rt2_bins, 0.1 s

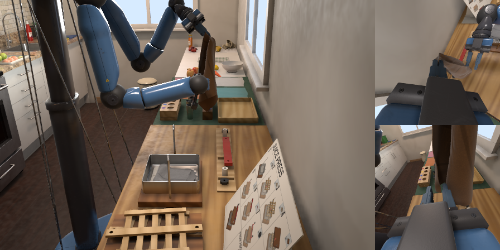R 465 -8 283, 13 95 -29, 99 -14 0, 26. L 522 55 487, 51 -65 -56, -80 -11 -60, 2. Base. Camera 232 -1426 709, 12 91 -40, 99 -14 -3

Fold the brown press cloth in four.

0 129 131 126 128 128 128 184 128 128 128 128 128 128 254 128 128 128
